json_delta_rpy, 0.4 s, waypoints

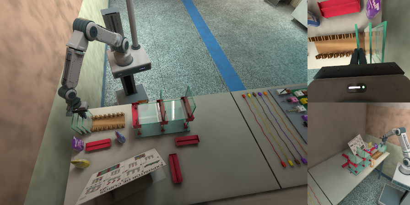R 514 -382 992, 16 -4 -99, -21 -98 0, 4. Base. Camera 1059 -78 1825, -50 17 -85, 35 94 -1

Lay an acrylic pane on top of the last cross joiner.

{"arm": {"position": {"x": 1.5, "y": 3.1, "z": 63.2}, "rotation": {"roll": 0.0, "pitch": 0.1, "yaw": 0.0}, "grip": 0.00}, "base": {"forward": 0.1, "left": 0.0, "turn_left": 0.0}}
